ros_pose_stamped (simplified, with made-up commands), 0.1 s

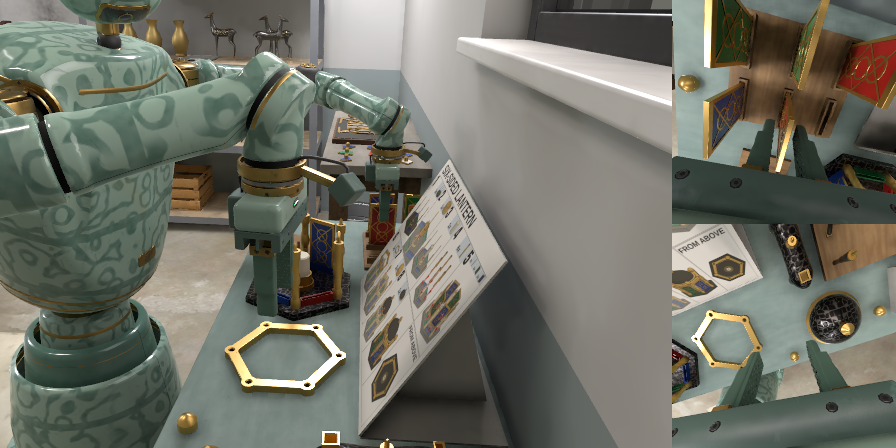R 539 -333 222, 1 0 -100, 3 -100 0, 52. L 586 268 96, 0 0 -100, 19 -98 0, 23. Base. Camera 709 -824 516, -19 91 -38, 98 22 3
right_pose: {position: {x: 0.5392, y: -0.3331, z: 0.2218}, orientation: {x: 1.000, y: 0.017, z: 0.005, w: 0.000}}
right_gripper: {position: 0.0521}
left_pose: {position: {x: 0.5861, y: 0.2683, z: 0.0964}, orientation: {x: -0.995, y: -0.096, z: -0.001, w: 0.001}}
left_gripper: {position: 0.0229}
base: {forward: 0.0000, left: 0.0000, turn_left: 0.000}

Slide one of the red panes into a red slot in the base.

right_pose: {position: {x: 0.5392, y: -0.3332, z: 0.2217}, orientation: {x: 1.000, y: 0.017, z: 0.005, w: 0.000}}
left_pose: {position: {x: 0.5854, y: 0.2679, z: 0.0967}, orientation: {x: -0.995, y: -0.096, z: -0.002, w: 0.001}}
left_gripper: {position: 0.0067}
